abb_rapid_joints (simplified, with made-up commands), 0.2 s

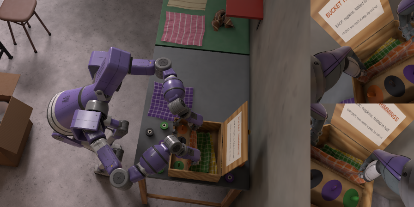R joints 126 56 -76 101 67 -77 46, 613 -240 915, 0 0 -100, 100 0 0, 0, tips 16 42 123, 21 56 125, 5 55 124, -13 52 122. L joints 128 9 -79 84 55 -91 71, 613 -63 914, 0 0 -100, -100 0 0, 0, tips 15 -36 126, 20 -49 125, 5 -48 124, -13 -48 122. Torso joints 267. Base. Camera 524 -868 2583, -7 49 -87, 99 14 -1
T_ROB_R: MoveAbsJ [126.2,55.6,-76.3,101.0,66.5,-77.2,45.5], v10, fine, tool0;
T_ROB_R: g_MoveTo 0.0;
T_ROB_R: Set_thumb [15.5,42.3,122.6];
T_ROB_R: Set_index [20.8,56.0,124.9];
T_ROB_R: Set_middle [4.5,55.0,124.1];
T_ROB_R: Set_ring [-12.6,51.9,122.0];
T_ROB_L: MoveAbsJ [127.8,9.3,-78.5,83.7,54.7,-90.6,70.7], v10, fine, tool0;
T_ROB_L: g_MoveTo 0.0;
T_ROB_L: Set_thumb [14.5,-35.6,125.6];
T_ROB_L: Set_index [20.4,-48.6,125.1];
T_ROB_L: Set_middle [4.6,-47.6,124.0];
T_ROB_L: Set_ring [-13.0,-47.6,122.0];
Set_torso [267.3];
Set_base [0.0,0.0,0.0];

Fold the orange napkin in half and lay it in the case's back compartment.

T_ROB_R: MoveAbsJ [126.1,55.7,-76.4,101.0,66.5,-77.1,45.5], v10, fine, tool0;
T_ROB_R: Set_thumb [15.9,48.2,120.5];
T_ROB_R: Set_index [20.4,50.3,122.8];
T_ROB_R: Set_middle [4.6,54.2,123.8];
T_ROB_R: Set_ring [-12.6,51.8,122.0];
T_ROB_L: MoveAbsJ [127.7,9.3,-78.5,83.7,54.7,-90.6,70.6], v10, fine, tool0;
T_ROB_L: Set_thumb [16.6,-53.1,119.9];
T_ROB_L: Set_index [19.8,-40.8,122.1];
T_ROB_L: Set_middle [4.2,-46.7,123.9];
T_ROB_L: Set_ring [-13.0,-47.5,122.0];
Set_base [0.0,0.2,0.0];
